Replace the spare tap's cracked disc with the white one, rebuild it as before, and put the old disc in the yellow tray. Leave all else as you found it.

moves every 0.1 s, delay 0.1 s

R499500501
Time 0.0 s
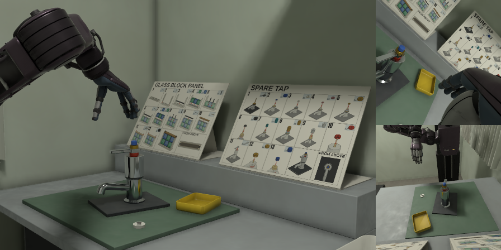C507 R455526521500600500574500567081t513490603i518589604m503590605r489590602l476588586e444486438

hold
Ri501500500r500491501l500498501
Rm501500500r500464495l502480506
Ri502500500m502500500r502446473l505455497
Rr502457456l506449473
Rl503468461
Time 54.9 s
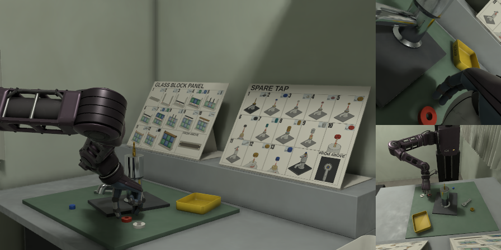C507 R461590533500600500576500565046t512511604i520569606m505569605r491534555l482533549e460519458

R499457516500504500500e501476511
R499454523500504500500e502473517
R499456527500504500500e501475522
R500457531500504500500e500475527
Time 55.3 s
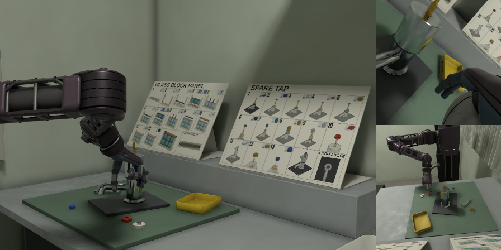C507 R461572540500600501579500561066t512500604i520578605m505578605r491534556l482533550e460510462

R499459533500505500500e498476532
R499461535500505500500e495471534
R499463536500505500500e492469535
R499466538500504500500e488467537
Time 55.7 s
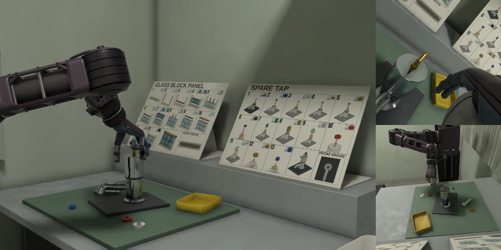C507 R461556554500600500583500556066t512500604i520578605m505578605r491534556l482533550e459499474

R499470538500503500500e486471536
R499479533500502499500e488482531
R499490525
R499498514
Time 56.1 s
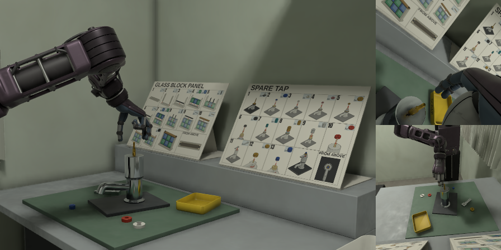C507 R461545569500600500585500552066t512500604i520578605m505578605r491534556l482533550e454487489

hold
R499500501
hold
hold
R498509500
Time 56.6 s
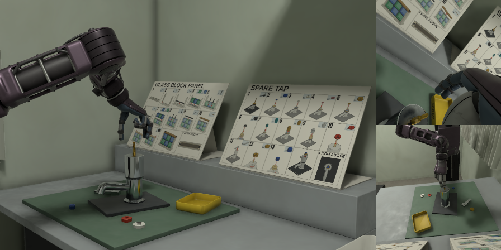C507 R461545571500600500585500552066t512500604i520578605m505578605r491534556l482533550e453488493

R498518500
R499526500
R499529500
R498526500
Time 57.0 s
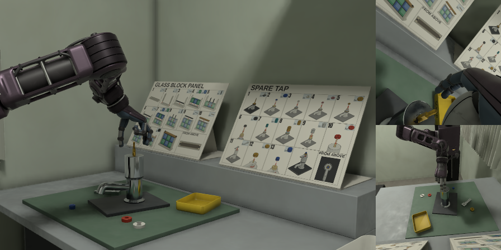C507 R461552571500600500585500552066t512500604i520578605m505578605r491534556l482533550e454491494

R498521500t500507500i500496500m500495500e502509505
R498512500
R499505500t500506500i500496500m500495500
Rt500505500i500496500m500495500
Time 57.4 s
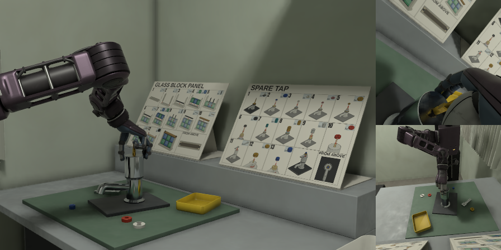C507 R461561571500600500585500552058t512505604i520575605m505575605r491534556l482533550e455495496

R499500500t500505500i500496500m500495500
Rt500501500i500496500m500499500
Rt500505500i500499500m500499500
Rt501512500i500496500m500495499r500500498l500500499
R499498500t501520499i500493500m500492499l500500498
R499496500t501519498i499492500m500491499r500500497
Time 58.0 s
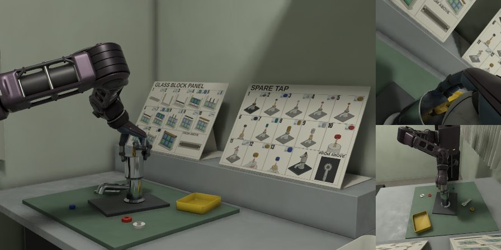C507 R461561571500600500585500552052t512507604i520572605m505572605r491534555l482533549e456495496

R499491500t501519497i499490499m500490498l501500498
R498487500r500500498l501500498
R498484500r500500498
R499483500r500500498l500500498
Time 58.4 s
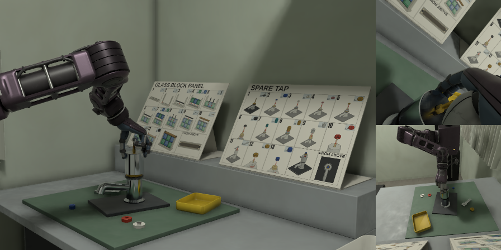C507 R461559571500600500585500552051t513509605i520571605m505572605r491533552l482533547e455494495

R499479500
R499473500r500500498l500500498
R498469500e494483496
R498467501e493481496
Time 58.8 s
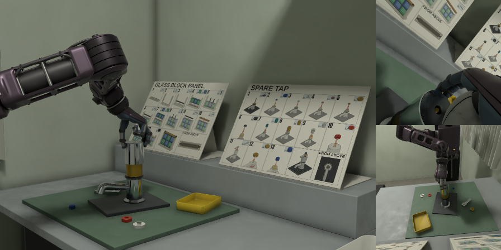C507 R461550571500600500585500552051t513509604i520571605m505571605r492533550l482533545e454490493

R498466501r500501498l500501499e489476497
R499468499e489478496
R502474494e494485491
R505482488
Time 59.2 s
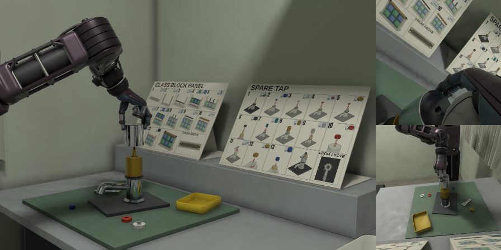C507 R461536571500600500585500552051t513509604i520571605m505571605r492534548l482534543e450481492

R512496478
R516511469
R518524465
R517533466
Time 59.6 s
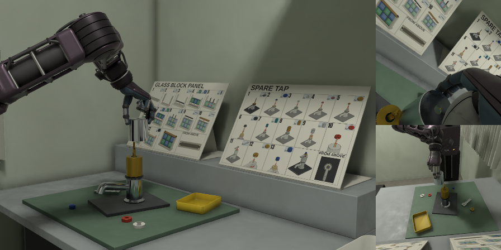C507 R466534563500600500585500552051t513509604i520571605m505571605r492534548l482534543e452481482

R516539470
R514542473
R511545478
R508548482
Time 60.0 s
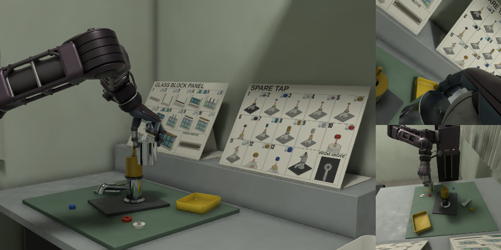C507 R474550550500600500585500552051t513509604i520571605m505571605r492534548l482534543e457491470

R506549486
R505549489
R503544494e505530499
R500537497e504527501
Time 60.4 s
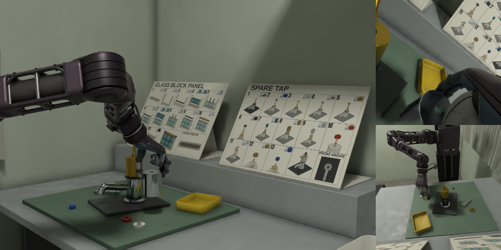C507 R477571543500600500585500552051t513509604i520571605m505571605r492534548l482534543e460503467

R499525499e503519501
R499514500t501514499i499493500m500493499r500501500l500501500
R499507500t500505500i500498500m500498500l500501500
Rt500499500i500501500m500501500r500499500l500499500
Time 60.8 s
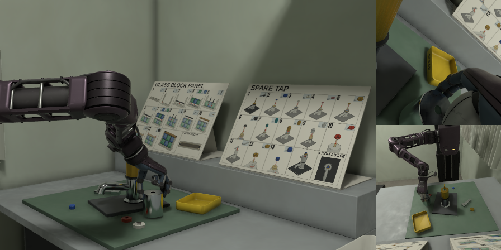C507 R478582542500600500585500552051t513509604i520571605m505571605r492534548l482535543e461511467

Rt500497500i500503500m500503500r500499500l500499500
Rt500495500i500505500m500505500
Rt500493500i500506500m500507500r500500503l500500501
Rt500495500i500503500m500503500l501499504
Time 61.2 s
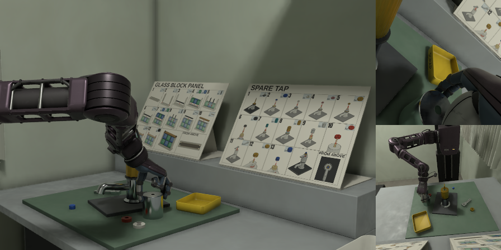C507 R478583542500600500585500552057t512505605i520575605m505575605r492534548l481534543e461512468

Rt500498500r500500506l501499504
R499493501r500501504
R498485501500501500500t500501500r500500504l500500504
R497476503500503500500t500506500i500497500m500497500r500500502l500500502
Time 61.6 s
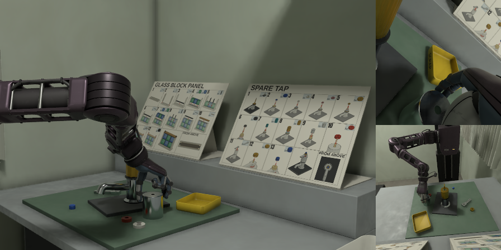C507 R478582542500600500585500552065t512501605i520578605m505578605r492534553l482533547e461511467

R495469506500505500500t500503500l500500502
R492463513500508500500t500507500i500496500m500496500e498480512
R488459520499511500500t501500500i500499500m500499500e497475523
R485460526499512500500t500499500e494470532
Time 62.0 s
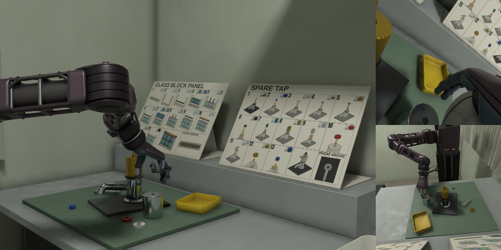C507 R476570545500600501589500546058t512505605i520575605m505575605r492534555l482533550e461505469

R483462529500512500500e489462538
R481464532500512500500e482455543
R480466533500511500500e475454545
R480471533500510500500e474464542
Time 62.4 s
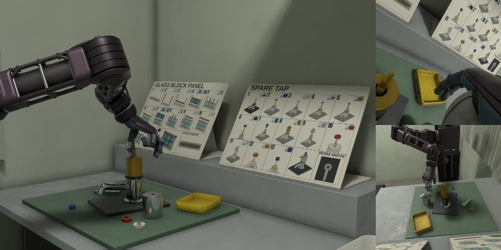C507 R469554557500600500596500530058t513504605i520574605m505575605r492534555l482533550e456490485

R482477531500509500500e475474539
R486488525e480484530
R490497516e488493519
R494501508
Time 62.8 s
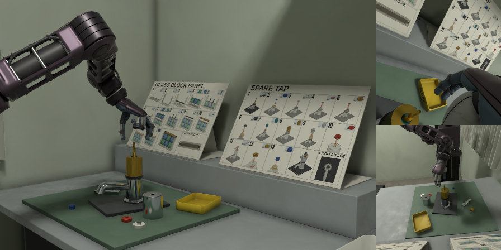C507 R462545569500600500598500518058t513504605i520574605m505575605r492534555l482533550e446478501

hold
R499500500
hold
R499501500
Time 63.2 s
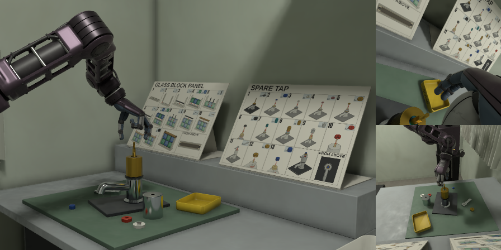C507 R461546571500600500598500518058t513504605i520574605m505575605r492534555l482533550e445478503

R499509500
R499518500
R499526500
R498530500
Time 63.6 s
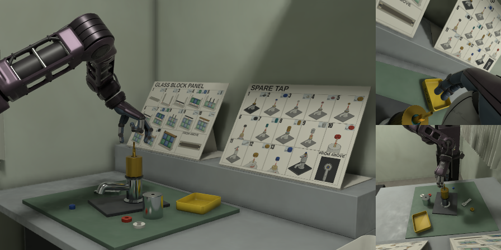C507 R461549571500600500598500518058t513504605i520574605m505575605r492534555l482533550e445480504

R498528500e503512509
R498523500t500505500i500495500m500495500
R499513500
R499505500i500495500m500495500
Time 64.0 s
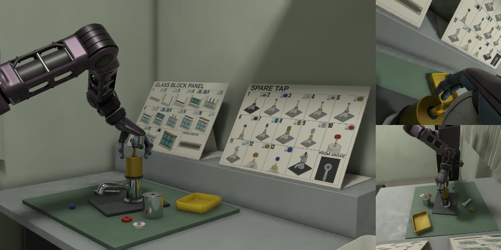C507 R461561571500600500598500518057t513505605i520574605m505574605r492534555l482533550e447485507

Rt500504500i500495500m500495500
R498499500500499499500t500504500i500495500m500495500
Rt500504500i500495500m500495500
R498499500500499500500t500500499i500499500m500499500
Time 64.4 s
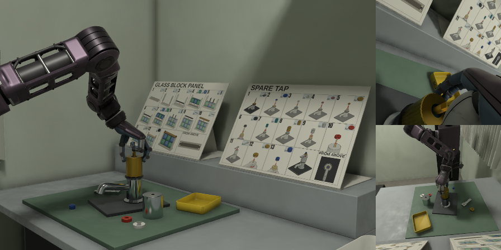C507 R462562571500600500598500519046t513510605i520567605m505567605r492534555l482533550e447486507

Rt501515498i499493499m500493498r500500499l500500499
Rt502530493i499486497m500487496r500500497l500500498
Rt503540487i498480495m499481493l501500498
Rl501500498
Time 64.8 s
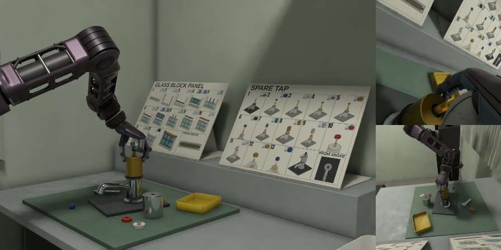C507 R461562571500600500598500520042t513512604i520566605m505566605r492534554l482533549e447486507

Rt504539486i498478495m500479493r500500498l501500498
Rr500500498
R498498500r500500498l500500498
hold
Rr500500498l500500498
hold
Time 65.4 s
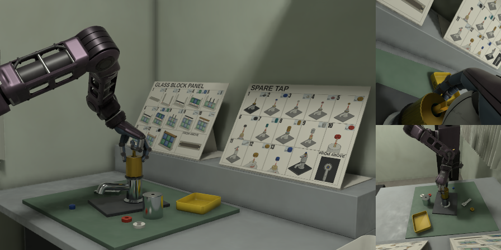C507 R461562571500600500598500519041t512513604i521566605m506565605r492534550l482533545e447486507

R498499501500493500500
R498499501500480500500r500501499l500501499e513509480
R498499501500465500500e522519466
R498499501500454500500
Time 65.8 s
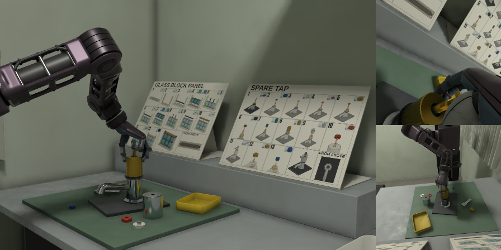C507 R462562571500600500593501536041t516513605i520566605m505565605r492534549l482534544e449487504

R497499501501448500500i498477494r499501499l500501499
R497499501501447500500e514518464
R497499500500450500500
R497499500501454500500
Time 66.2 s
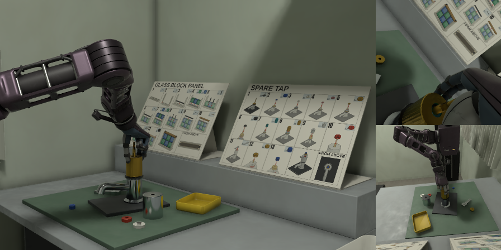C507 R462562571500600499545501589041t513513604i520566605m505565605r491535548l482535543e457494488

R497499500501460500500r500501499e508526487
R498498500501474500500
hold
R497499499500498500500
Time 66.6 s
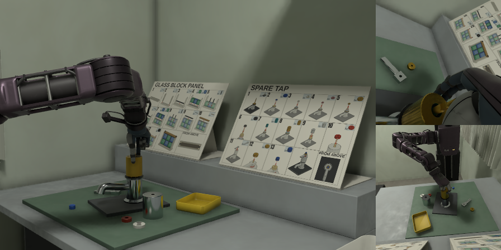C507 R462562571500600500500500600041t512513604i520566605m506565605r491536547l482535543e460503483

hold
Rt503532490i499482496m499483495
R497498499t501513498i500493499m500493499
Rt500499500i500501500m500501500
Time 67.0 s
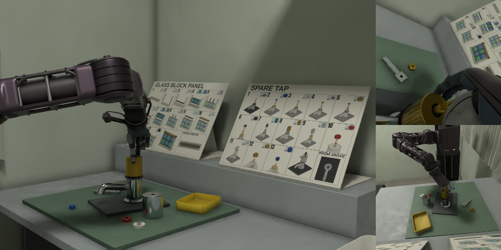C507 R462562571500600500499500600041t512513604i520566605m505566605r491536547l482535543e460503483

R498498499t500497500i499503500m501503500
Rt501496500i499505500m500504500
Rt501484499i500515500m500514499r500498502l500498502
Rt501486499i500514500m500516499r500498505l500498505
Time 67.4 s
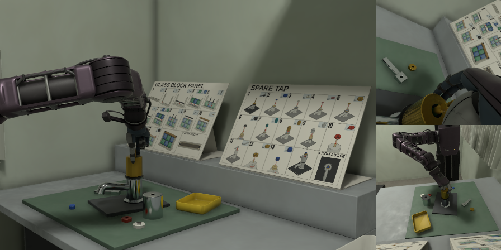C507 R461562571500600500500500600050t512509605i520571605m505570606r491536547l482535543e460503483

Rt500492500i500506500m500509500r500499504
Rm500501500r500500503l500500502
Rt500502500m500497500r500500502l501500501
R499500500l501500501
Rt500501500r500500502l501499502
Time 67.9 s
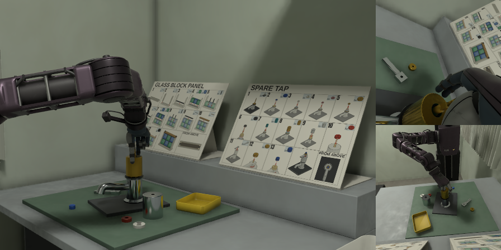C507 R461562571500600500500500600069t513499604i520580606m505580605r492534553l482533548e460503483

Rl500500501
Rr500500502l500500501
Rr500500502l500500501
R501499505l500500501
R507497515500502500500
R511496520500504500500
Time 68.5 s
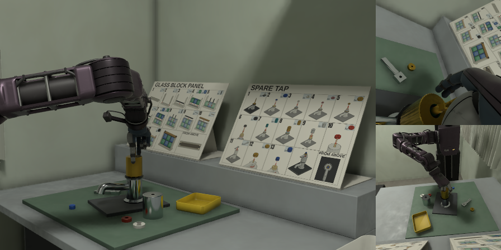C507 R462562572500600500500500600069t512499604i520580606m505580605r492534555l482532550e460503484

R511497517500504500500
R509498513500504499500
R506498514500504499500t501506501
R503498515500504499500t502507501
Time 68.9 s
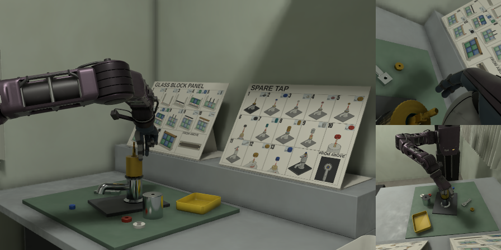C507 R467561579500600500506500600073t510494604i520580606m505580605r492534555l482532550e459504490

R499499516500504500500t504507501
R494499515500504500500t505507501
R490499513501504500500t507506501
R487499509501505500500
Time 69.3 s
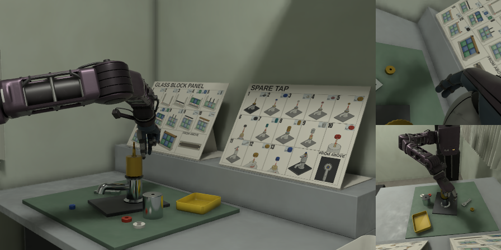C507 R468561585500600500511500599067t507500604i520580606m505580605r492534555l482532550e458505496

R485499505500505500500t510501501
R484500501500504500500t510497501
R484500497500504500500t508494500e497488500
R486500493500505500500t505492500e498487497
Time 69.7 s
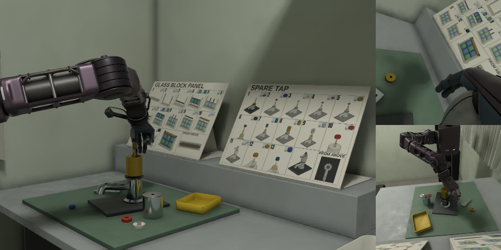C507 R462561587500600500517500599061t515507605i520580606m505580605r492534555l482532550e457502499

R489500490500505500500t502491499
R492499488500504500500t499490499
R495499486500504499500t497490499
R499499485500504499500t495492499
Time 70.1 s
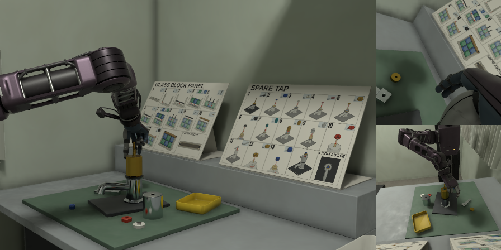C507 R458561583500600500523500597066t520501605i520580606m505580605r492534555l482532550e456498496

R502500485500504500500t493493499
R505500487500504500500t492496499
R509499489499503500500t492498499
R511499491499503500500t492501499
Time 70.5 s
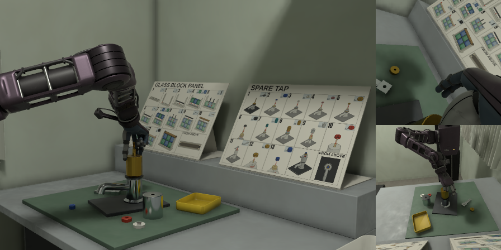C507 R460561577500600500529500596074t516494604i520580606m505580605r492534555l482532550e457496491

R513499494500504500500t493503499
R514499498500504500500t495505500
R514499502500504500500t497505500
R513499505500504500500t498505501
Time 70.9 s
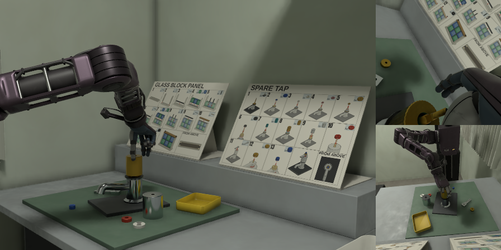C507 R466561575500600500535500594073t510495603i520580606m505580605r492534555l482532550e458497489

R511500509500504500500t500505501e498500509
R508500511500504499500t501505501e497499513
R505499513500503499500t503506501e497500514
R501499514500504500500t504505501
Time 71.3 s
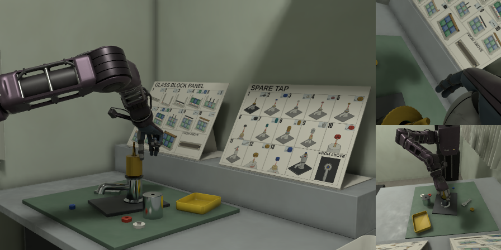C507 R471561578500600500540500592071t507497604i520580606m505580605r492534555l482532550e457497492

R497499515500504500500t505505501
R493499514500504500500t507503501
R489499512500504500500t508501501
R486499508500504500500t509499501
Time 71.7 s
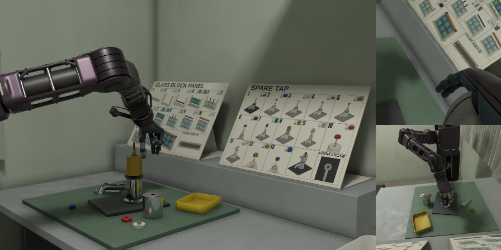C507 R471560584500600500544500590064t507504604i520580606m505580605r492534555l482532550e456498498

R484500504500505499500t509496500
R484500499501505499500t507493500
R485500495501504500500t505491499
R487500492500504500500t502489499
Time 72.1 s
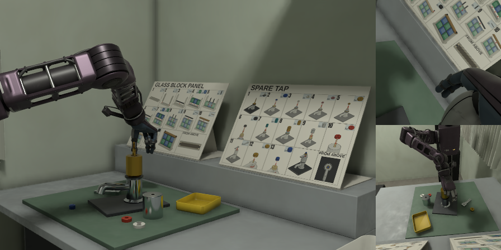C507 R465560586501600500550499587061t517507605i520580606m505580605r492534555l482532550e454496501

R489500489499504500500t499489499e499493495
R492500486500504500500t496490499e500493492
R495499485500504500500t494492499
R499499485500504500500t493494499
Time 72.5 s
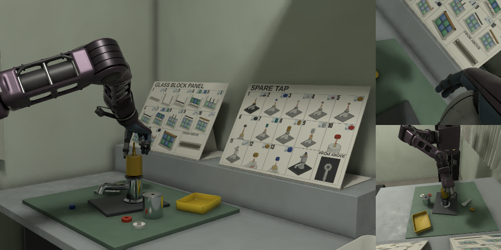C507 R462560581500600501555499583070t520498605i520580606m505580605r492534555l482532550e454493498

R503499485499504500500t492497499
R506500487499503500500t493500499
R509500489500503500500t493502499e505506488
R512500492500504500500t494504500e506510489
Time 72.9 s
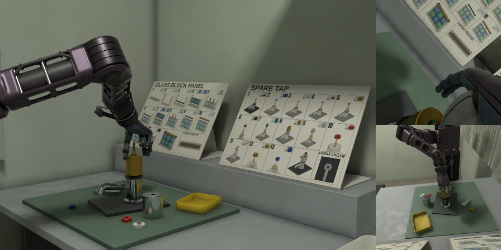C507 R464560575500600500560500580076t514492603i520580606m505580605r492534555l482532550e455492494

R513499495500504500500t495506500
R511499498500503500500t496506501
Rt498506501
Rt500506501
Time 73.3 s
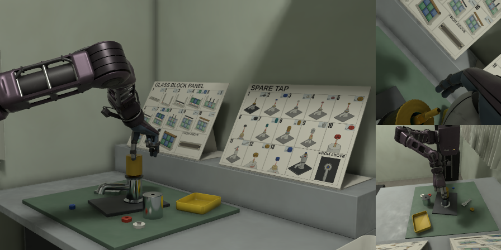C507 R469560573500600500564500577072t508496603i520580606m505580605r492534555l482532550e457495491

Rt502506501
Rt503505501
R502499502t504505501
R507499505t505505501
R510499509t505505501
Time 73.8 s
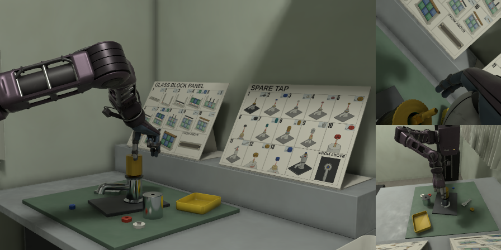C507 R470560573500600500564500577070t509498604i520580606m505580605r492534555l482532550e457495491

R509499512t506506501
R506499515t507506501
R501499517
R496499517t507502501
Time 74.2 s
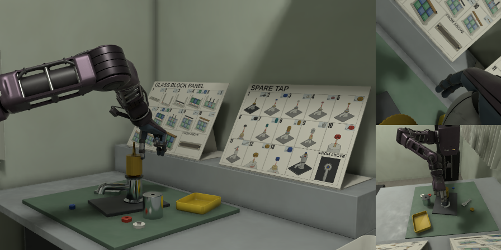C507 R474560578500600500564500577066t510502604i520580606m505580605r492534555l482532550e456497494

R491499516
R487499514t509498500
R484500510t508494500
R482500505t505492499
